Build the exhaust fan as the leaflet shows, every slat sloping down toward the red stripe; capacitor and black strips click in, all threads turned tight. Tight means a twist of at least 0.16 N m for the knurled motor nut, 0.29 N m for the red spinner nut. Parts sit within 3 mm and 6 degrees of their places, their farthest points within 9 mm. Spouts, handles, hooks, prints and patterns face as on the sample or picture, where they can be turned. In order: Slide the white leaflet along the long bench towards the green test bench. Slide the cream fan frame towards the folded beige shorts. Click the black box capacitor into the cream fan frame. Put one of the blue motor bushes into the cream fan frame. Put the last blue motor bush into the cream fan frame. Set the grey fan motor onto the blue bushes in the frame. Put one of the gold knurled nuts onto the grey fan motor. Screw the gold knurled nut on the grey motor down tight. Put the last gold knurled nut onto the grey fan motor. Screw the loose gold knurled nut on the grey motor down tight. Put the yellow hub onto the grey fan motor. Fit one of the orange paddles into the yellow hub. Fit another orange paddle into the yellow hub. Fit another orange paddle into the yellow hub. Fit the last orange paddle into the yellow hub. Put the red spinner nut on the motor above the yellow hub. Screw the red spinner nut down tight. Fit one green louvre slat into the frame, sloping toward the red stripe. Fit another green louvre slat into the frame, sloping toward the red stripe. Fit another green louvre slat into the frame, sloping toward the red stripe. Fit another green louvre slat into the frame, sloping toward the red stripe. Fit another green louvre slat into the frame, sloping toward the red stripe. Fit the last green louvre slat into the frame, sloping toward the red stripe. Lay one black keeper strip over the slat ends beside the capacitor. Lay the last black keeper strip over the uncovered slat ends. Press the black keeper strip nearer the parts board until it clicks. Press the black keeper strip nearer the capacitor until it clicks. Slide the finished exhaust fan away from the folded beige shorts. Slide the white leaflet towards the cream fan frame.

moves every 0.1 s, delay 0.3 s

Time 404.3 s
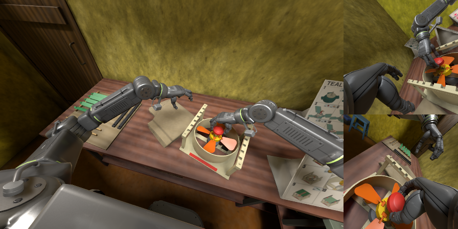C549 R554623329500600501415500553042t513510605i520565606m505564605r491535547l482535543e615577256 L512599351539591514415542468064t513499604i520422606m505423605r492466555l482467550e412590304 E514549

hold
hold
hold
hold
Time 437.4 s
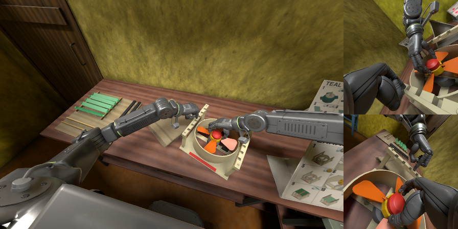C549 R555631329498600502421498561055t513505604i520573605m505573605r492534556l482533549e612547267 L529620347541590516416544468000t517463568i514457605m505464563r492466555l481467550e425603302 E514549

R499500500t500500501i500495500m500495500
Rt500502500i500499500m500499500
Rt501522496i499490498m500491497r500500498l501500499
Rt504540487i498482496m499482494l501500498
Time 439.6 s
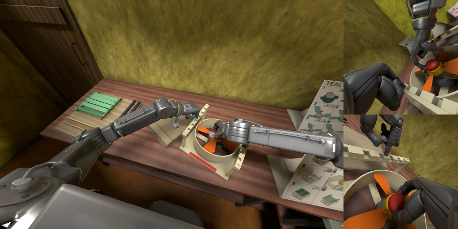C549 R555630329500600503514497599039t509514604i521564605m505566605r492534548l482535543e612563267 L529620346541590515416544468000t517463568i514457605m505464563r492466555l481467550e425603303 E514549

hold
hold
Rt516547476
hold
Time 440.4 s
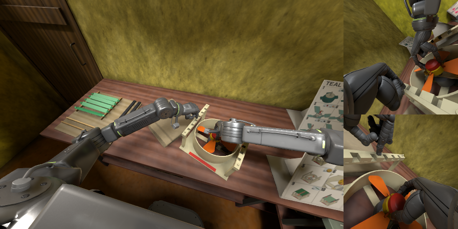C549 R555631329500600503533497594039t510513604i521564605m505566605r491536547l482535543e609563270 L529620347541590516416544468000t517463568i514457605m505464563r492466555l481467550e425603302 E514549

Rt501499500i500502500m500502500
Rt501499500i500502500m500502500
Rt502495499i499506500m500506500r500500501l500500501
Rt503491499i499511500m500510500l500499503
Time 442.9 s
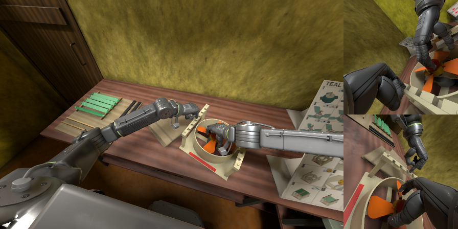C549 R547625319510599508451498587060t513503605i520575605m505575606r492534555l482533550e615552263 L529620347541590516416544468000t517463568i514458605m505464563r492466555l481467550e425603303 E514549

R495519499
R494512501
R493506502
R492502503 Li500503499
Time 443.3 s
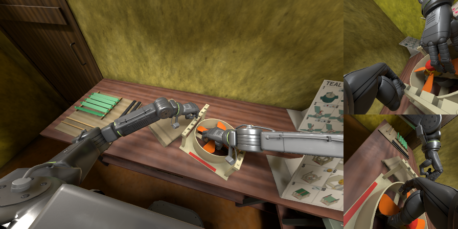C549 R544628316511598513429499570060t513503605i520575605m505575606r492534555l482533550e614551264 L529620347541590516416544468000t517463568i514458605m505464563r492466555l481467550e425603303 E514549

R493501502t500501500
hold
Rt502504500 Li500503499
Rt502506501
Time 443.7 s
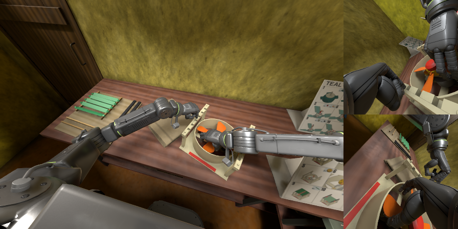C549 R542632316511598514427499568062t512501604i520575605m505575606r492534555l482533550e613553266 L529620347541590516416544468000t517463568i514458605m505464563r492466555l481467550e425603303 E514549

Rt503507501
hold
Rt503507501
Rt503508501 Li500503499
Rt504508501
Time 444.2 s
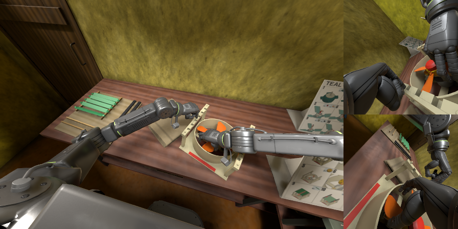C549 R541632316511598514427499568063t511500604i520575605m505575606r492534555l482533550e613554267 L529620347541590516416544468000t517463568i514457605m505464563r492466555l481467550e425603303 E514549

Rt504508500
Rt504509500
R499500501
hold
hold
Rt503509501
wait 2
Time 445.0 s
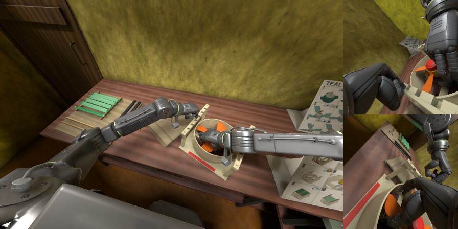C549 R541632316511598514427499568061t513502604i520575605m505575606r492534555l482533550e613554267 L529620347541590516416544468000t517463568i514457605m505464563r492466555l481467550e425603303 E514549

hold
Rt502509500
hold
R503500499t502509500
R508499497
R509492497
R507483498
R504479499t500503500
R502480500t499496500
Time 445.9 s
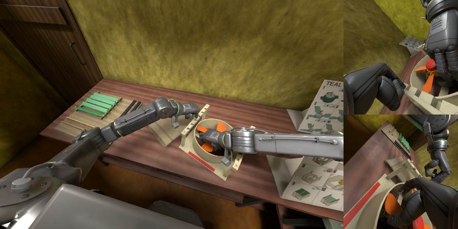C549 R542632316511598514427499568057t514505604i520575605m505575606r492534555l482533550e613554266 L529620347541590516416544468000t517463568i514457605m505464563r492466555l481467550e425603303 E514549

R501486500t498493500
hold
Rt499496500 Li501504498
Rt499498500
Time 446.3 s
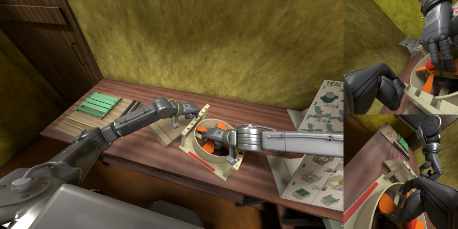C549 R544627315511598514427499568053t515510605i520575605m505575606r492534555l482533550e615549263 L529620347541590516416544468000t517463568i514457605m505464563r492466555l481467550e425603303 E514549

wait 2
L500511499
L500513499
hold
Li501505498
L500513500
hold
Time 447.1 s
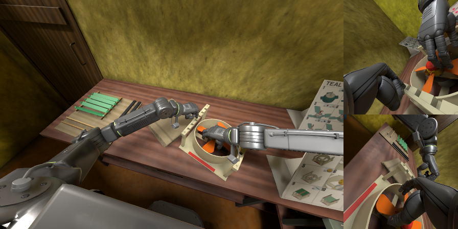C549 R544625315511598514427499568059t513503605i520575605m505575606r492534555l482533550e615548263 L529620347541590516416544468000t517463568i514457605m505464563r492466555l481467550e425603303 E514549

hold
R500507500 L500514500
R499513500500501500500e498508504 L500515500
R499519499
R498521500500502500500
R496517501
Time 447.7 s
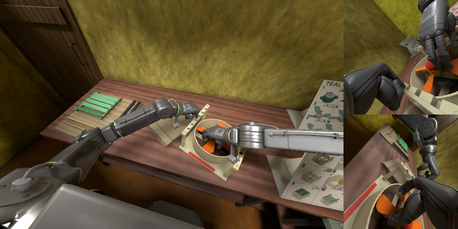C548 R544625316511598514427499568059t513503605i520575605m505575606r492534555l482533550e615548263 L529620347541590516416544468000t517463568i514457605m505464563r492466555l481467550e425603303 E514549

R495511502
R494505503
R493502503
R493501504 Li501506498
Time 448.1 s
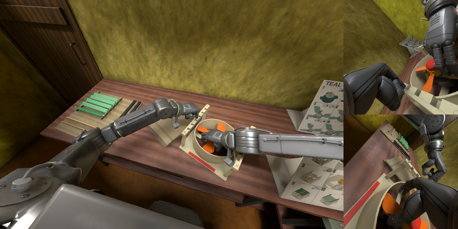C548 R543631315511598513428499569059t513503605i520575605m505575606r492534555l482533550e614553265 L529620347541590516416544468000t517463568i514457605m505464563r492466555l481467550e425603303 E514549

R493501504
R495501503
Rt502504500
Rt503506501
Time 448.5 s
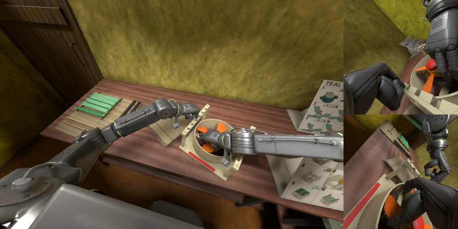C548 R542632316512598514428499570061t512501604i520575605m505575606r492534555l482533550e613554267 L529620347541590516416544468000t517463568i514457605m505464563r492466555l481467550e425603303 E514549

Rt503507501
Rt503508501
Rt503509501 Li501507497
Rt504510501
hold
Rt504510501
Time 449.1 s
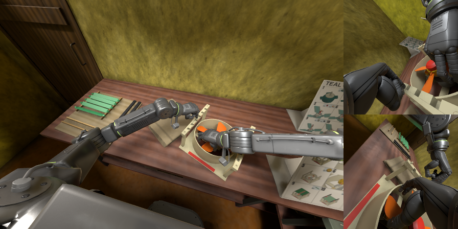C548 R540633317512598514428499570064t511499604i520575605m505575606r492534555l482533550e612555268 L529620347541590516416544468000t517463568i514457605m505464563r492466555l481467550e425603303 E514549

Rt503511500
R498500502t503511500
R497500502t503511500
R496500502t503511500
R496500502
Rt503512501
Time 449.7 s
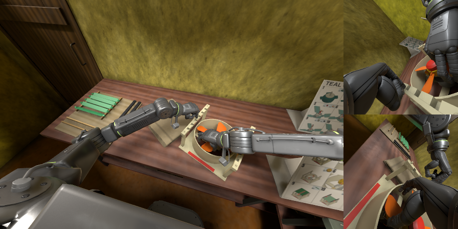C548 R540633317512598513428499570061t512501604i520575605m505575606r492534555l482533550e612555268 L529620347541590516416544468000t517463568i514457605m505464563r492466555l481467550e425603303 E514549

hold
Rt503513501
Rt503514500
hold
